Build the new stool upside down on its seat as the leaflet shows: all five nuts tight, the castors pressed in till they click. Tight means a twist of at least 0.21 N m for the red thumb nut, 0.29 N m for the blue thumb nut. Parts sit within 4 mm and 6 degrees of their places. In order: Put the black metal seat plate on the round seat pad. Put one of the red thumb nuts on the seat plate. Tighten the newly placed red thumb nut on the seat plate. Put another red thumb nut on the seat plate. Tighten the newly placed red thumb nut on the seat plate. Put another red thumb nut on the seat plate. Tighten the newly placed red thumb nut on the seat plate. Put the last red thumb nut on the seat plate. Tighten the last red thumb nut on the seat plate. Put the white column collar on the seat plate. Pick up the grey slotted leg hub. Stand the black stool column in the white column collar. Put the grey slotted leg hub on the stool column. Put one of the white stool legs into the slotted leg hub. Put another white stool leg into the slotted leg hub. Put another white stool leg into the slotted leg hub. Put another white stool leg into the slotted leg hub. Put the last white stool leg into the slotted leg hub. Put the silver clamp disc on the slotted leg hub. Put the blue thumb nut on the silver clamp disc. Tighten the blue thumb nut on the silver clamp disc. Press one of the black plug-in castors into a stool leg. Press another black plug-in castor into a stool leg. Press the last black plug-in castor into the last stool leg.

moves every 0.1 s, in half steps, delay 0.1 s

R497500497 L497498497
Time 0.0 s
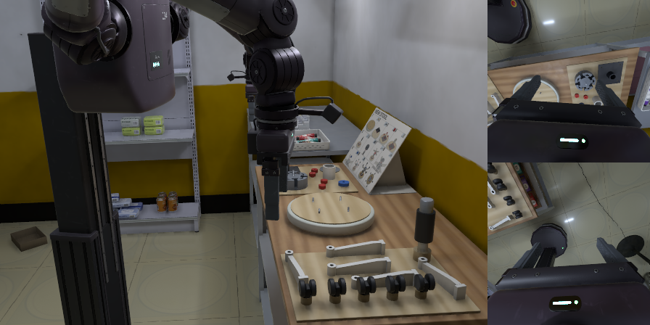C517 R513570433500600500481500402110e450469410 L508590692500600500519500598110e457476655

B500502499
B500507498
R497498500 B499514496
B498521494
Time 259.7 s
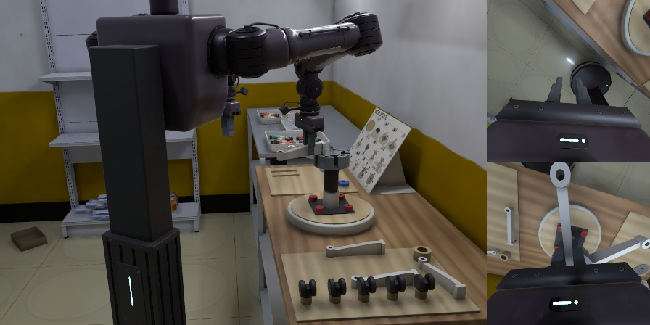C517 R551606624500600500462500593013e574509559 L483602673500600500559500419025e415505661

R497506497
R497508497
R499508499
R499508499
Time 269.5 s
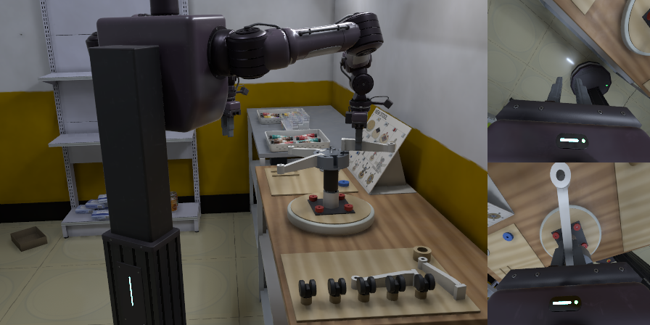C517 R593605627500600500476500403013e574509559 L483602673500600500559500419025e414505661

R496504499
R497506497
R496508496
R496508496
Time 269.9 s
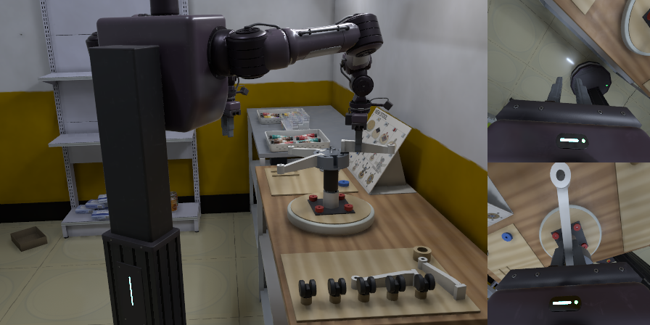C517 R592606627500600500476500403013e574510559 L483602673500600500559500419025e414505661

R496506499
R496506499
R496506499
R497506497
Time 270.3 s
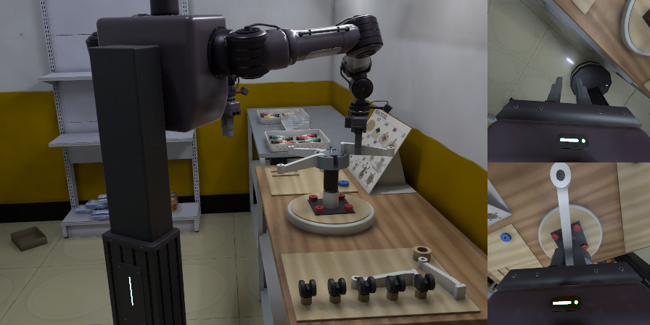C517 R592608627500600500476500403013e574511559 L483602673500600500559500419025e414505661

R499508499
R499508499
R496508499
R496508499
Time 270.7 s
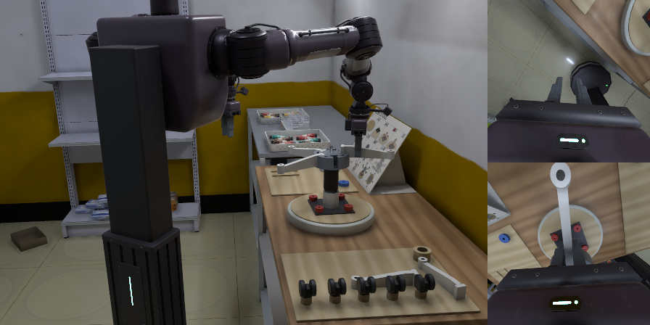C517 R592611627500600500476500403013e574512560 L483602673500600500559500419025e414505661

R497508497
R497508497
R497508497
R496508499
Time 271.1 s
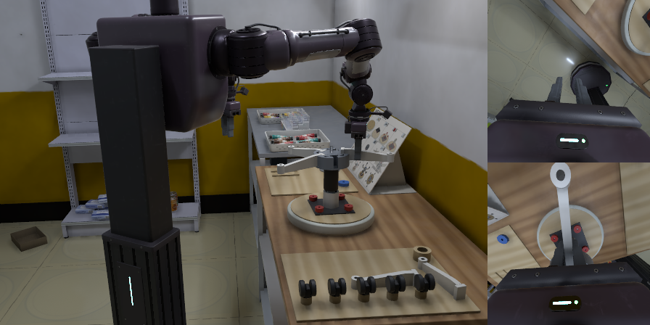C517 R592613627500600500476500403013e574513560 L483602673500600500559500419025e414505661

R496506499
R496506499
R496508499
R497508497
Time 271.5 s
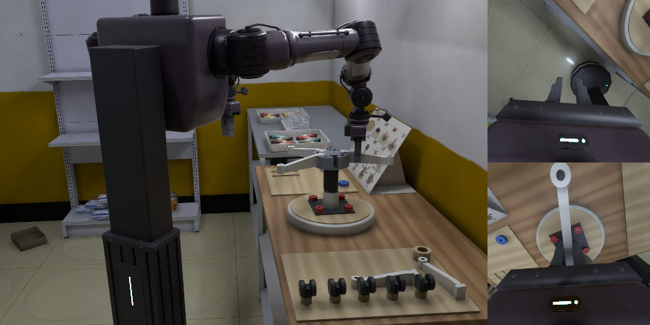C517 R592615627500600500476500403013e574514561 L483602673500600500559500419025e414505661

R497508497
R496506499
hold
hold
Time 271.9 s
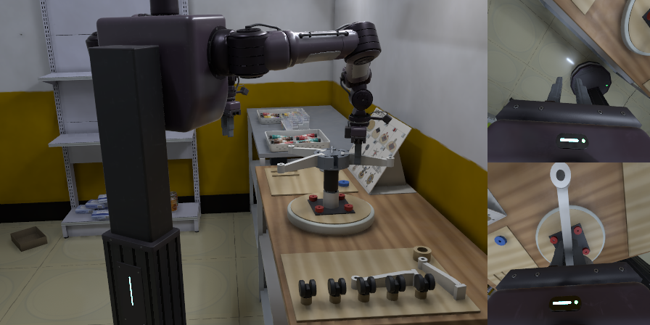C517 R592617627500600500476500403013e574515561 L483602673500600500559500419025e414505661

hold
R497498500
hold
hold
hold
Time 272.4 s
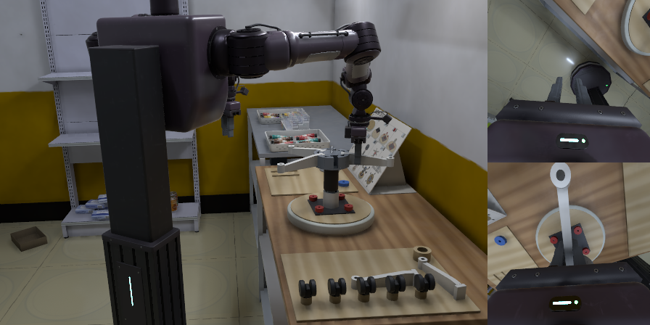C517 R592617627500600500476500403013e574515562 L483602673500600500559500419025e415505661

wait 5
R497498497500500500516
hold
hold
hold
